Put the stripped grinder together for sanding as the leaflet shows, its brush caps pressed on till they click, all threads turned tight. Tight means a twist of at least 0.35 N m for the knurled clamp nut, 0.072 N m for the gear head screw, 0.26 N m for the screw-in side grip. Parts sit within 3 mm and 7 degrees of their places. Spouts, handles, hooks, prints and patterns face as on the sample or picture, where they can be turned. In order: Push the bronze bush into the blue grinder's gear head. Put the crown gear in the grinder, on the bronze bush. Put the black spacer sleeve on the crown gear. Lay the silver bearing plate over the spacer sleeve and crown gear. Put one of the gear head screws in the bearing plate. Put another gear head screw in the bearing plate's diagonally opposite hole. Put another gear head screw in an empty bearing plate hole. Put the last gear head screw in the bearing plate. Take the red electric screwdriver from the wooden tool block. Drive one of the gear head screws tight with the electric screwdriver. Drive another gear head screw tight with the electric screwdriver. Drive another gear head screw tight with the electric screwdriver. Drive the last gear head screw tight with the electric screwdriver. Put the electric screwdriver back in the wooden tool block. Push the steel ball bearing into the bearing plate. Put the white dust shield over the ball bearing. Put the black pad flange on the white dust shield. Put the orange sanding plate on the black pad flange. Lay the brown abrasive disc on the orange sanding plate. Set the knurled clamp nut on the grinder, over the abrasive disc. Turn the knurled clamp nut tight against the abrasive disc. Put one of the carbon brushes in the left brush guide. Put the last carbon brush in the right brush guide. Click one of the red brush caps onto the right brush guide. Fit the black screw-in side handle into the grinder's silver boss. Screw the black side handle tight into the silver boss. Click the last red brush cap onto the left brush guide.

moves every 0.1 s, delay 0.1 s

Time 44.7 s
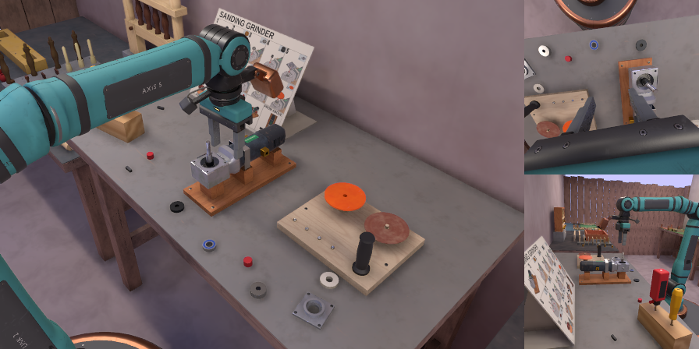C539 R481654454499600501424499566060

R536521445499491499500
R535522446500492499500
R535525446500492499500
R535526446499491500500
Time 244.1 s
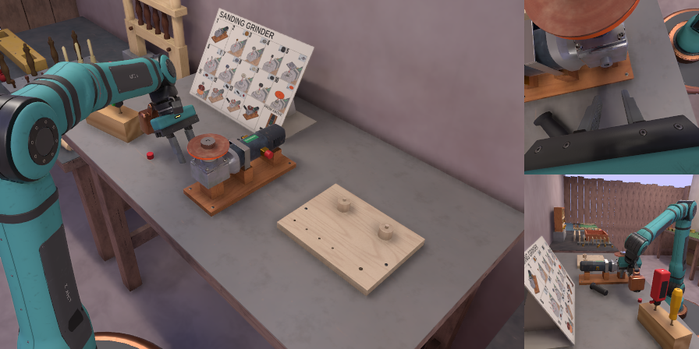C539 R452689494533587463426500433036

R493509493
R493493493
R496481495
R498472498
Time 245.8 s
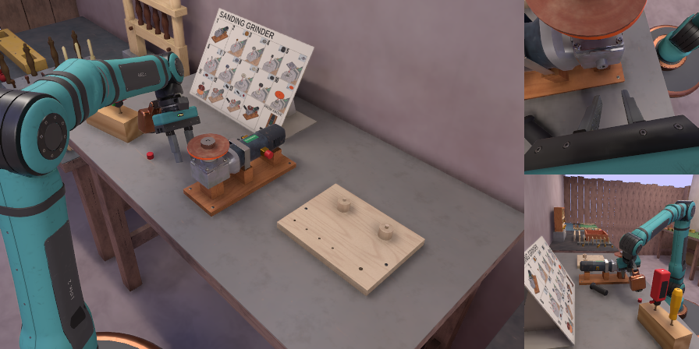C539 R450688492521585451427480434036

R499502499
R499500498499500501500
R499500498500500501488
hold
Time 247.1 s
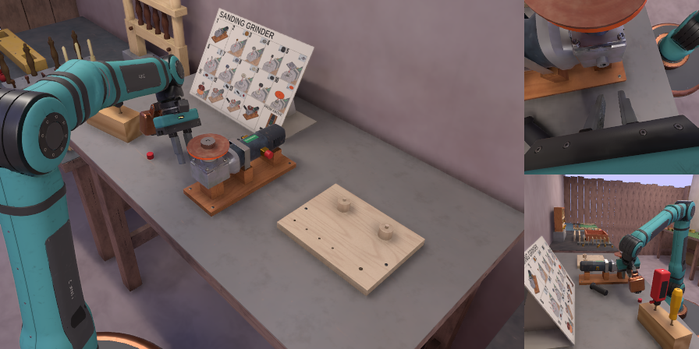C539 R451689492527586457426490434024

R503499503517499483500
R503499502516500483500
R502498502513500486500
R502499501510500489500
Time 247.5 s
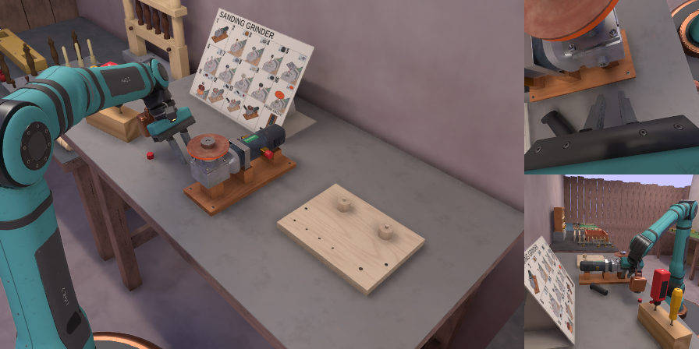C539 R452689494542586471426514434024

R500499501506499493500
hold
hold
R500499499
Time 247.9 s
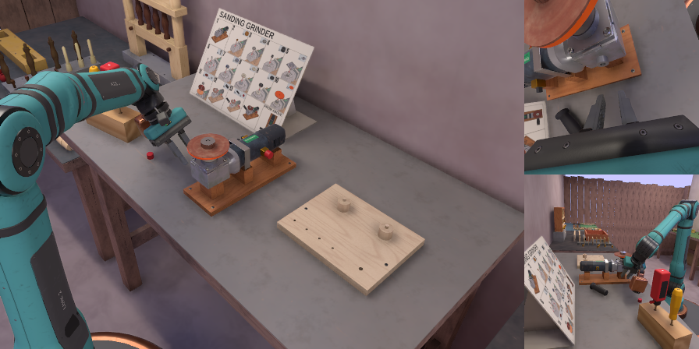C539 R452689494551583479429527435024

hold
hold
R500500499500500500512
hold
hold
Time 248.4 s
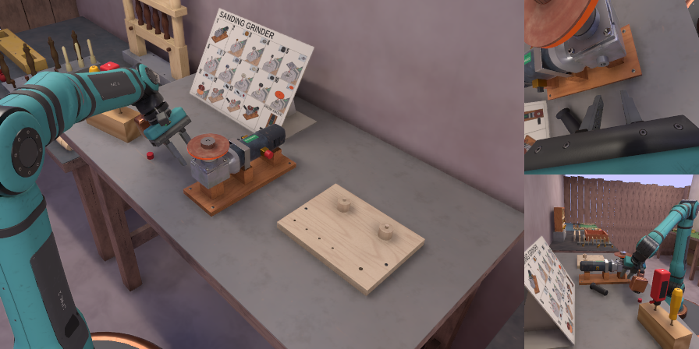C539 R453689494551583479429528435036

hold
R499498498499500502500
R498496498496500505500
R497493497492500509500
R497491497488501513500
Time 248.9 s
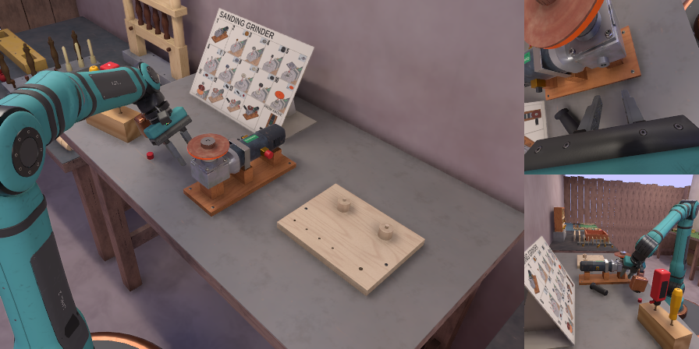C539 R452688494547585476428522434036

R497490497487500514500
R497491497489500513500
R498492498492500509500
R501494500
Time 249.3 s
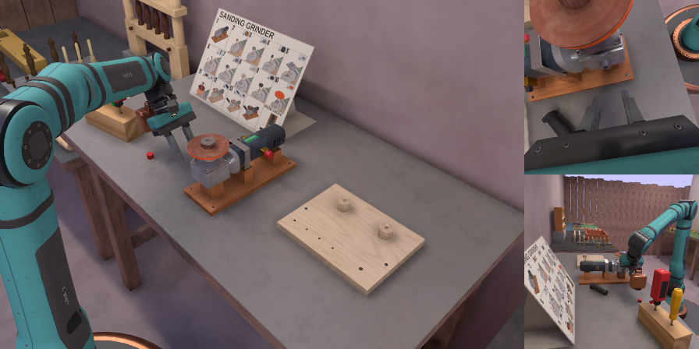C539 R452685493535587465426502433036

R502502501
R502513501
R500523500
R500528499
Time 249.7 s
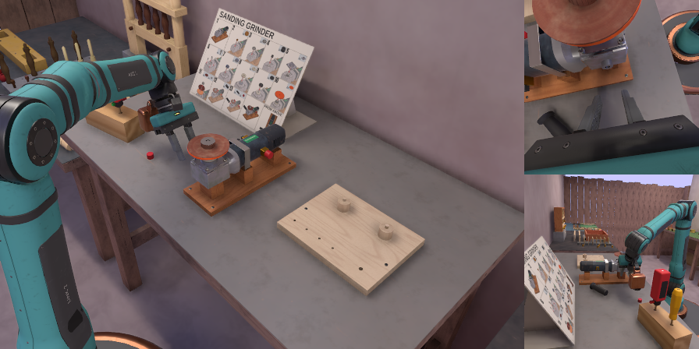C539 R452688494533587463426500433036

R497524497
R494516494
R493501493
R495487495
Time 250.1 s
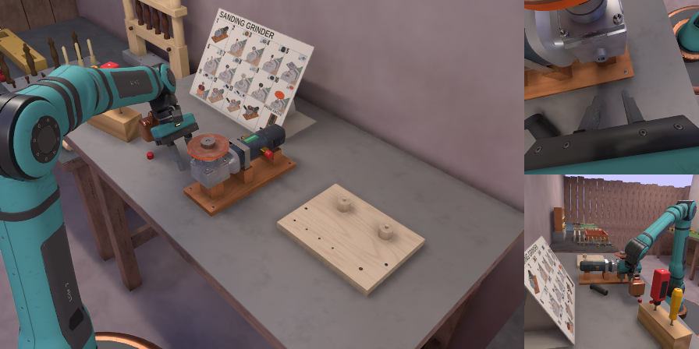C539 R451694493534587463426500433036

R497476497
R499470499
R499474499
hold
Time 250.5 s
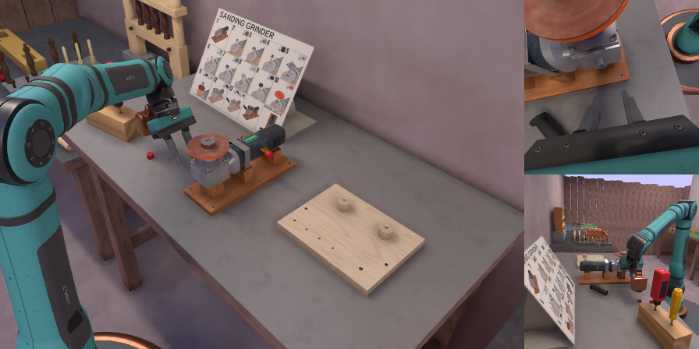C539 R451686492534587463426500433036

hold
R499498499
hold
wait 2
R500502499497500503500
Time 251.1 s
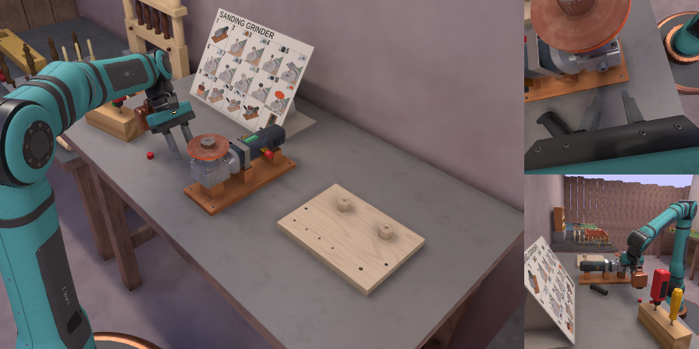C539 R450684492534587463426500433036

R499506498494500507500
R499509498490500512500
R499511498487500514500
R499510498488501513500
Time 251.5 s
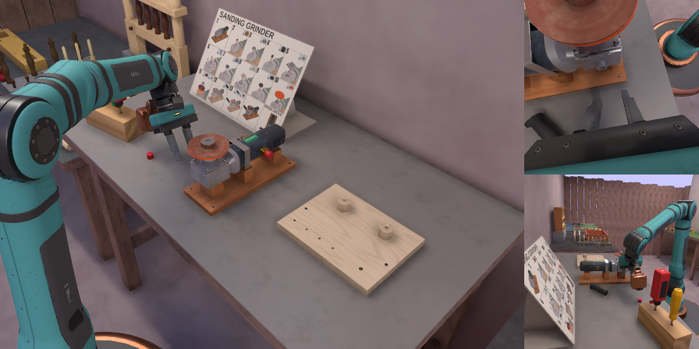C539 R450686492526586457427489433036

R499509499490501511500
hold
R499502499497500503500
hold
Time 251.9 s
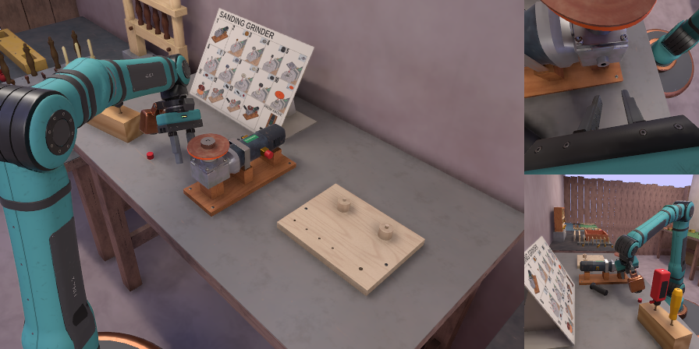C539 R450689492516584447429473436036

R499499498499500500488
R499499499500500500500
hold
hold
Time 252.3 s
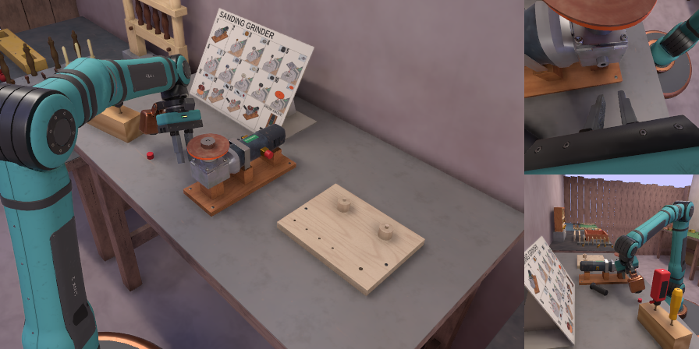C539 R450689492516583447429472436024

R500500499
R500500499503500496500
R501500500506500493500
R502500501511500488500
R503500502514500485500
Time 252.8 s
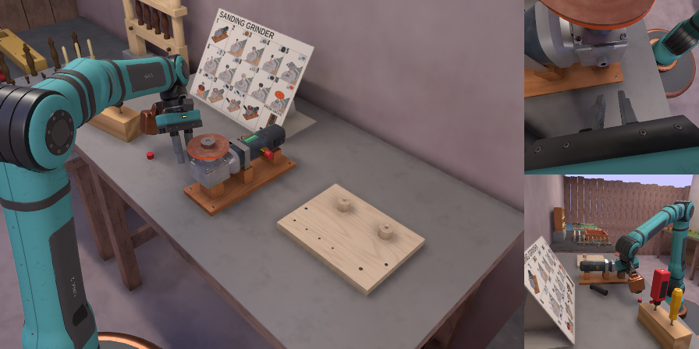C539 R450689492520584450427478435024

R503500502516500483500
R503500503516500482500
R503499503516500482500
R503499503516499483500
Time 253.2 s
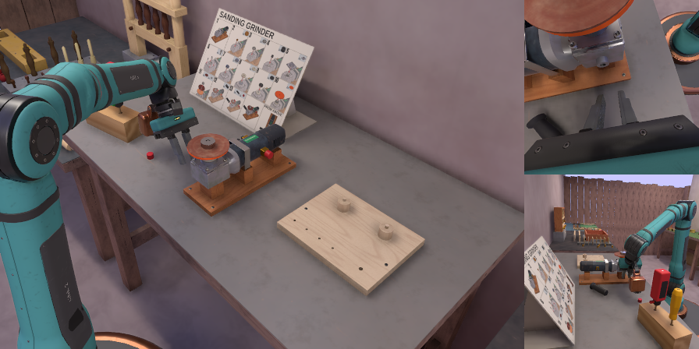C539 R452689493536586465425504434024

R502498502514499486500
R502499501511499489500
R500499500
hold
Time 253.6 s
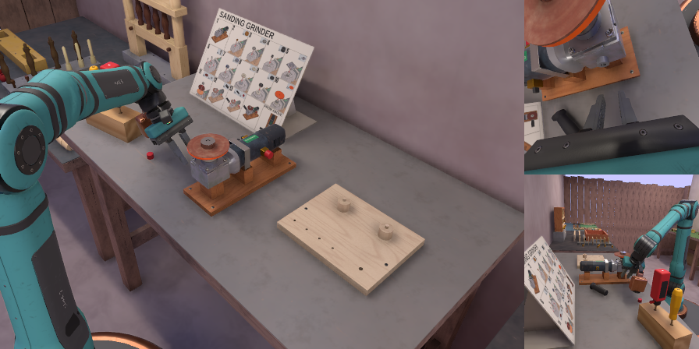C539 R453689494550584478428526435024

hold
hold
R500499499500500500512
hold
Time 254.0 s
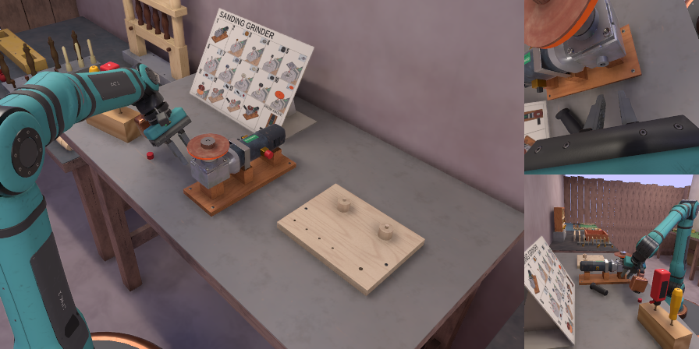C539 R453689494551583479429527436024

hold
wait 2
R499498499497500503500
R498495498494500507500
R497492497490500511500
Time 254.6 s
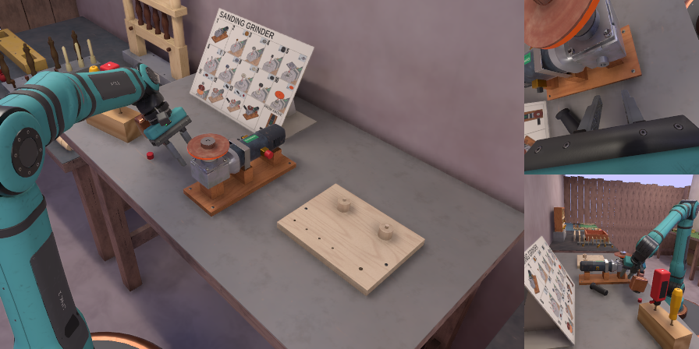C539 R453689494550584478428526435036

R496490496488500514500
R496491496488500513500
R497492497490500511500
R500493499
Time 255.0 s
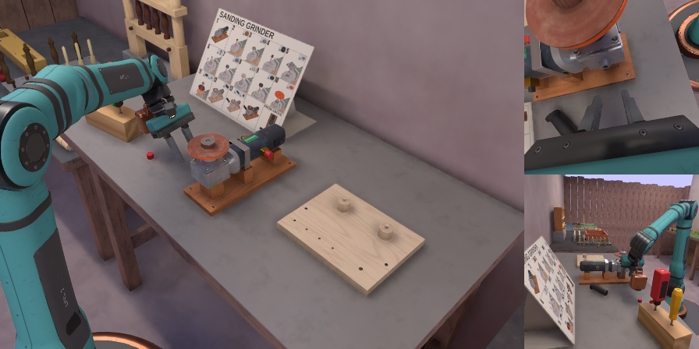C539 R452686493539586468426508433036

R502497501
R502507501499501501500
R501518501
R500526500
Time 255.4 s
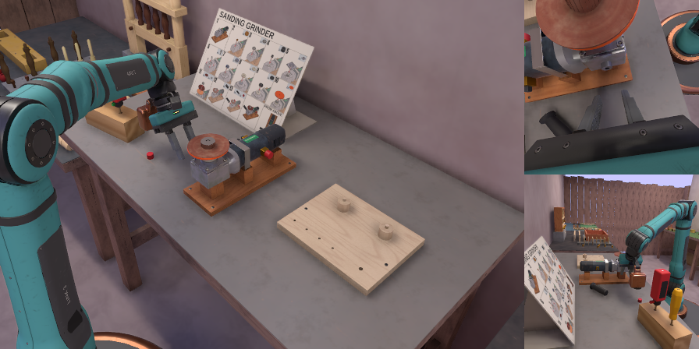C539 R452686494533587463426500433036

R499528499
R496520496
R493509493
R494493494
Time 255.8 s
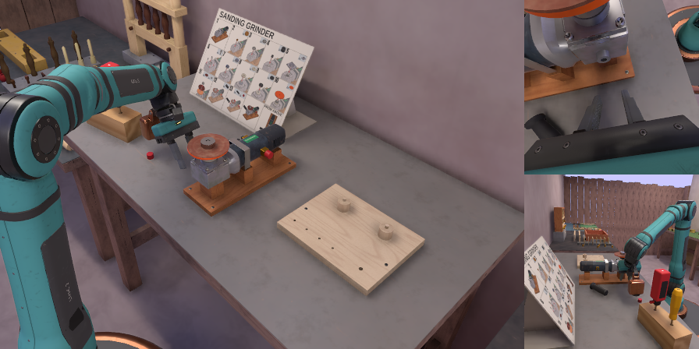C539 R452694494533587463425500433036

R496481496
R498473498
R499471498
R499479499
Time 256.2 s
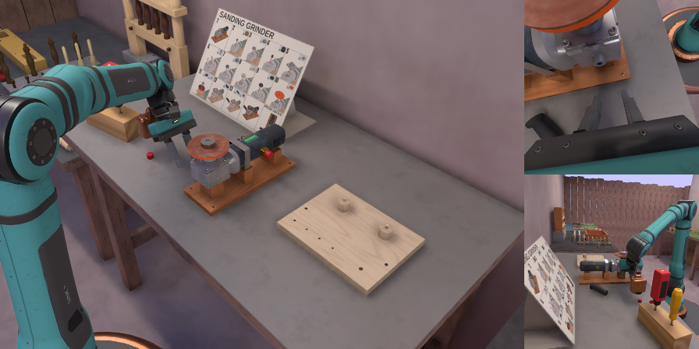C539 R451690492533587463426500433036

hold
R499496499
hold
hold
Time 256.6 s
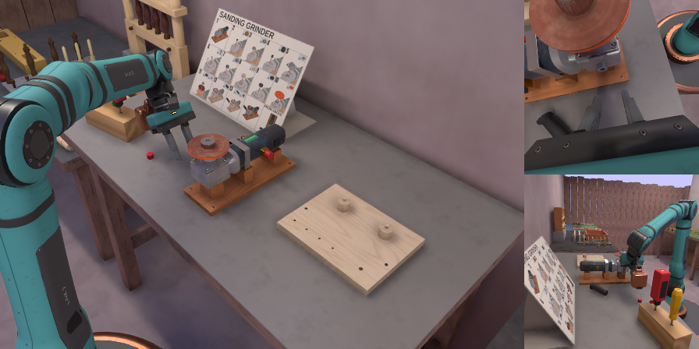C539 R450684492533587463425500433036

hold
R499503499497500503500
R499506499493500507500
R499510498489500512500
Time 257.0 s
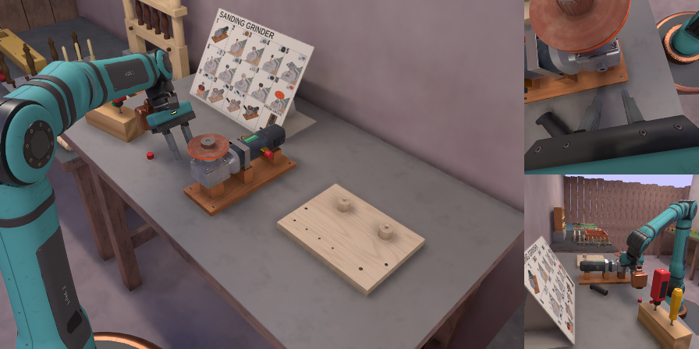C539 R450685492532587462426498433036

R499511498487500514500
R499510498488500513500
R499508499491500511500
R499504499494500507500
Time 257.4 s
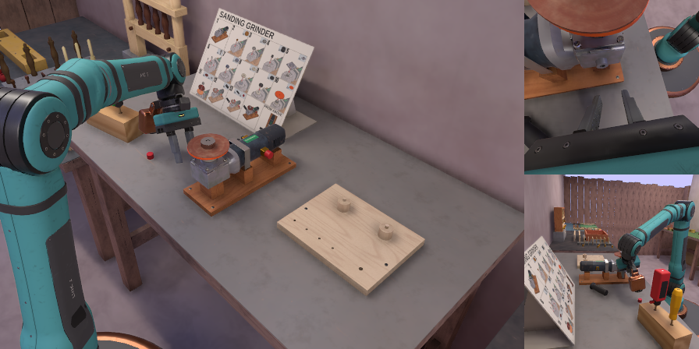C539 R450688492518584449428476435036

hold
R499500498
R499499498500500500488
hold
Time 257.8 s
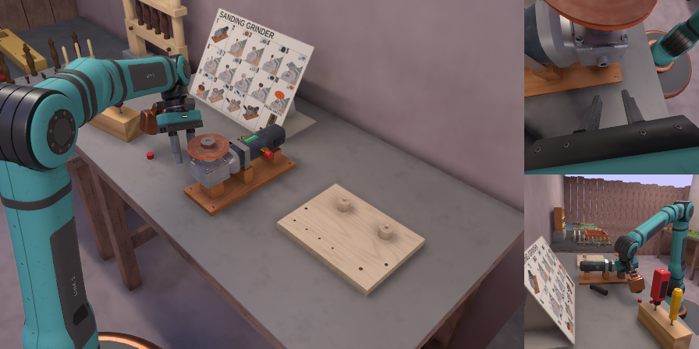C539 R450689492515583447429472436032

hold
hold
R499500499501500499500
R500500500503500496500
R501500500507500493500
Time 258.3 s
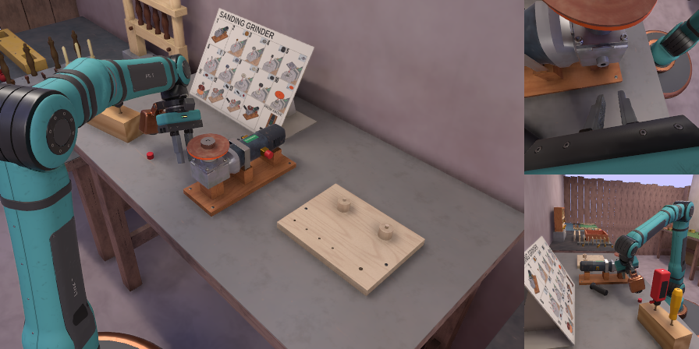C539 R450689492517584448428474435024

R502500501511500489500
R503500502514500485500
R503500503515500483500
R503500503516500482500
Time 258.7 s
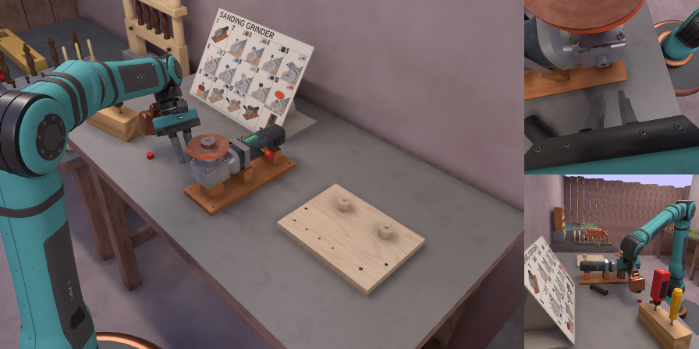C539 R451689493527586457426490434024

R503499502516500482500
R503499502516499483500
R502498502514499486500
R502498502511499489500
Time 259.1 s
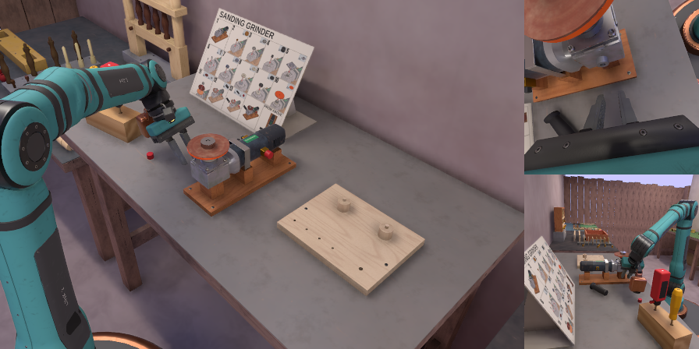C539 R452689494546585474427520435024

hold
hold
R500500499501500499500
hold
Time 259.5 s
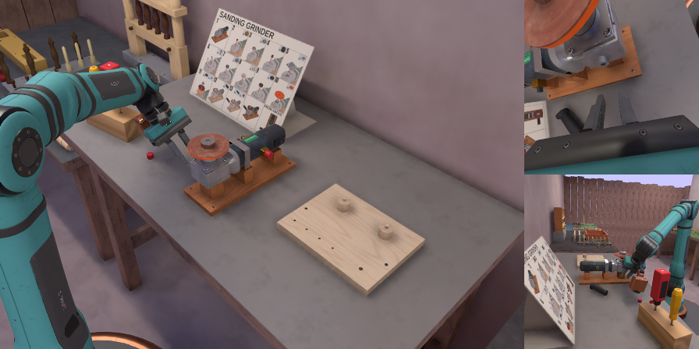C539 R453689494551583479429527436024

hold
hold
R499499499500500500512
hold
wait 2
